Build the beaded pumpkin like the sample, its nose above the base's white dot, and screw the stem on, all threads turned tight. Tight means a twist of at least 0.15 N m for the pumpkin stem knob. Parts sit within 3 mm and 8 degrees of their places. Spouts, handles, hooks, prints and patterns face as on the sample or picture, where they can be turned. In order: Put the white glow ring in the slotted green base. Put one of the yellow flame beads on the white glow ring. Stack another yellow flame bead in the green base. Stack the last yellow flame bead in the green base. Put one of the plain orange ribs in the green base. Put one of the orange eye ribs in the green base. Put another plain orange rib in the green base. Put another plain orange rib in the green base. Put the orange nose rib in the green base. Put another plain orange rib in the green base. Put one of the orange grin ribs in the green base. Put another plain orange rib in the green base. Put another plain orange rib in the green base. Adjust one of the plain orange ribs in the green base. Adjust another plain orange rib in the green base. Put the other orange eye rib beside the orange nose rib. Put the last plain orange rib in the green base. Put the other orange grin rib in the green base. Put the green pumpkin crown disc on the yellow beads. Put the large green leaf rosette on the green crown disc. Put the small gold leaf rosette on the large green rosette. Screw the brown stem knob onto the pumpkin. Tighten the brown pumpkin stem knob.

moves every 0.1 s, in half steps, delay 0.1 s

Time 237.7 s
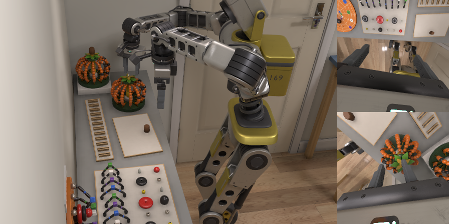C536 R472742648500600500405500530042e525696695 L503689528500600500498500600110e553629477

R527544431498418499500
R527546433498418499500
R527548433500420500500
R527550433500420500500
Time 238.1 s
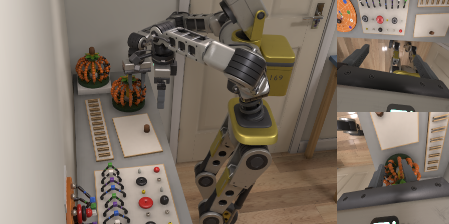C536 R479752631500600500407500463042e521701690 L503689528500600500498500600110e553629477

R526550435500418500500
R525548437500418500500
R526548435500420500500
R526550435500428500500
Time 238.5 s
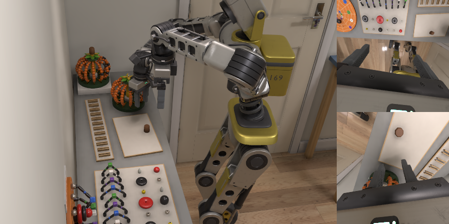C536 R485763617500600500446500416042e517706682 L503689528500600500498500600110e553629477

R526548439500440500500
R521538455500462500500
R513526471500484500500
R506512487
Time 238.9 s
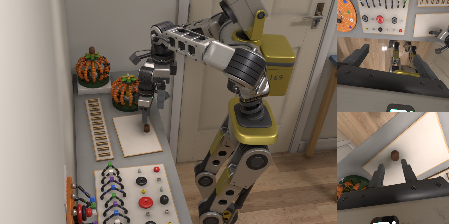C536 R490773604500600500487500401042e513710672 L503689528500600500498500600110e553629477

R502504496
hold
hold
R499508502
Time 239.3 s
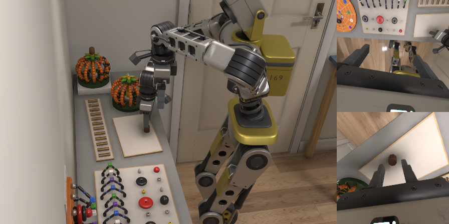C536 R491774603500600500489500401042e513711671 L503689528500600500498500600110e553629477

R500520500498502499500
R500534500500504500500
R501542503500504500500
R502538501
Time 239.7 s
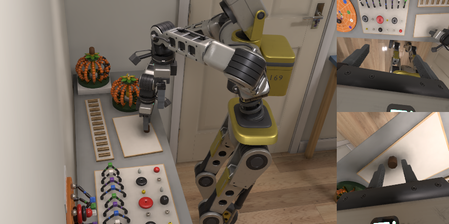C536 R491780603500600500487500401042e514713670 L503689528500600500498500600110e553629477

R500526500
R500512500
R500504500
hold
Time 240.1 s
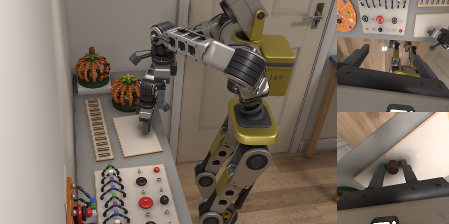C536 R491785603500600500486500401042e515715670 L503689528500600500498500600110e553629477

R500500500500500500460
R500498500500500500460
R500498500500500500475
hold
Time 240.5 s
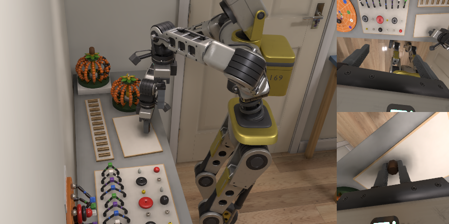C536 R491785603500600500486500401024e515715670 L503689528500600500498500600110e553629477

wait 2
R500486500
R498468504
R492442516
R485424537
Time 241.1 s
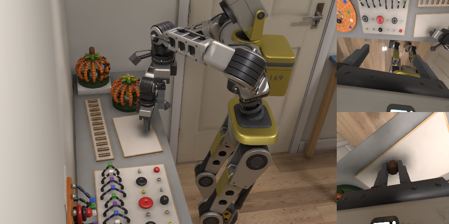C536 R491781603500600500486500401024e514713671 L503689528500600500498500600110e553629477

R473416567500494500500
R464418591500486500500
R458424604501480498500
R455430607501476498500
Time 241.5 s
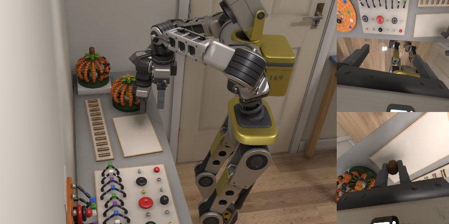C536 R485764617500600500491499400024e516703682 L503689528500600500498500600110e553629477

R451434610500472500500
R451438610502472501500
R453450606502482501500
R456466594500490500500
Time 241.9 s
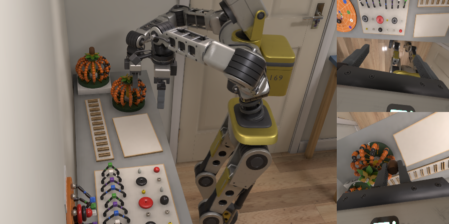C536 R475749640500600500511500401024e522692695 L503689528500600500498500600110e553629477

R470484570
R482496543
R491502520
hold
